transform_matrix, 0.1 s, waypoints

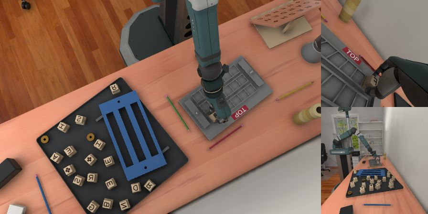R 88 652 800, 12 6 -99, -10 99 5, 19, tips 15 23 124, 15 70 125, 7 44 70. Base. Camera 378 768 1849, -10 -22 -97, -90 44 0
matrix: -0.988 -0.099 0.120 0.088 -0.093 0.994 0.058 0.652 -0.125 0.046 -0.991 0.800; gripper: 0.019; thumb: 0.015 0.023 0.124; index: 0.015 0.070 0.125; middle: 0.007 0.044 0.070
base: 0.000 0.000 0.000

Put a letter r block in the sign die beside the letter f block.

matrix: -0.988 -0.096 0.119 0.088 -0.089 0.994 0.064 0.652 -0.124 0.053 -0.991 0.822; middle: 0.007 0.043 0.074
base: -0.001 0.000 0.000
